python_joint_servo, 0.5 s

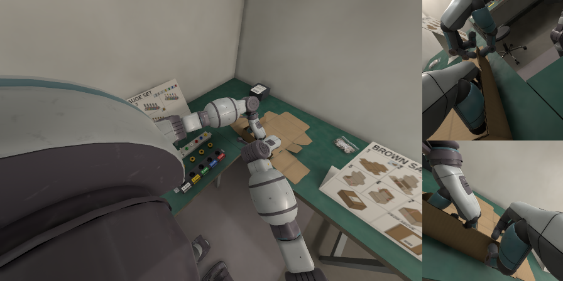R joints 39 4 -61 99 -28 -86 66, 628 167 866, 34 -5 -94, 93 -12 34, 3, tips 25 37 134, 28 66 132, 9 54 87. L joints 44 38 -33 78 83 -82 -77, 652 276 799, -2 0 -100, 4 100 0, 12, tips 24 -36 131, 26 -81 132, 8 -54 90. Torso joints 543. Base. Camera 108 55 1514, 40 46 -79, 75 -66 0
right.servo_j([0.675, 0.073, -1.059, 1.730, -0.488, -1.503, 1.158])
right.gripper.move(0.003)
right.move_thumb(0.025, 0.037, 0.134)
right.move_index(0.028, 0.066, 0.132)
right.move_middle(0.009, 0.054, 0.087)
left.servo_j([0.765, 0.669, -0.571, 1.361, 1.450, -1.438, -1.352])
left.gripper.move(0.012)
left.move_thumb(0.024, -0.036, 0.131)
left.move_index(0.026, -0.081, 0.132)
left.move_middle(0.008, -0.054, 0.090)
torso.move(0.543)
base.move(0.000, 0.000, 0.000)

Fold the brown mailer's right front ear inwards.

right.servo_j([0.689, 0.077, -1.063, 1.762, -0.537, -1.511, 1.144])
right.gripper.move(0.017)
right.move_thumb(0.024, 0.030, 0.132)
right.move_index(0.025, 0.084, 0.134)
right.move_middle(0.009, 0.054, 0.090)
left.servo_j([0.750, 0.672, -0.569, 1.364, 1.443, -1.418, -1.366])
left.gripper.move(0.015)
left.move_thumb(0.024, -0.034, 0.133)
left.move_index(0.025, -0.082, 0.135)
left.move_middle(0.009, -0.054, 0.090)
torso.move(0.542)
